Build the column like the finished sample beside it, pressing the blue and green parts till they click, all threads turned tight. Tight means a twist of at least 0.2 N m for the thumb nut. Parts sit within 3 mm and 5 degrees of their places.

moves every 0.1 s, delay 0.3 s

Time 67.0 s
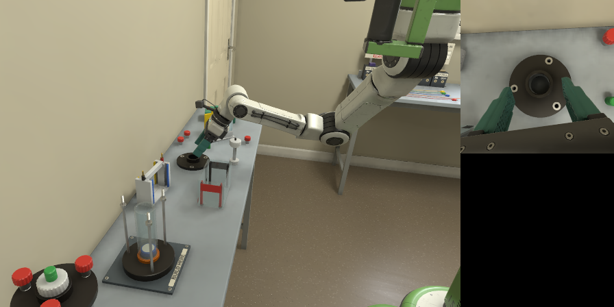C527 R477642525445584499499500600072e592611516

R492517501500499500500e496489512
R497510500e498494506
R499503499500500500500e500498502
hold
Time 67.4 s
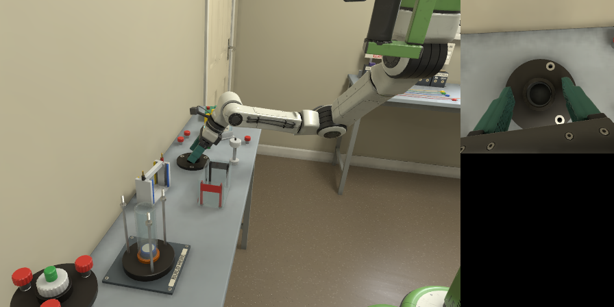C527 R471650526446584499499500600072e589606522

R500500500500500500469
hold
hold
hold
hold
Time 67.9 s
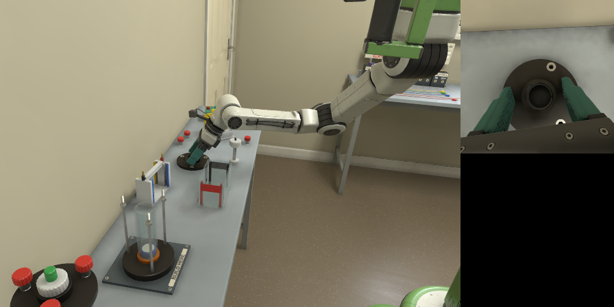C527 R471651526446584499499500600072e588605522

hold
hold
hold
hold
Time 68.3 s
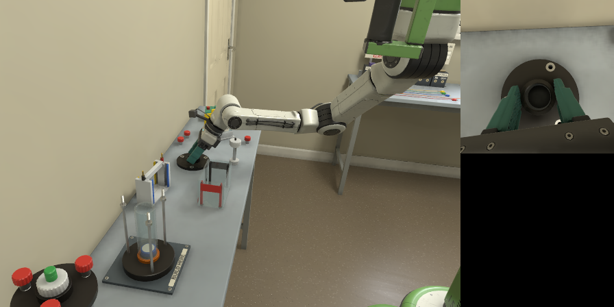C527 R471651526445584499498500600049e588605522

hold
R509483500e509490513
R516467499500499500500e517478526
R518458497500498500500e518468534
R513460490500496500500e511465532
R502464479500496499500e498473521
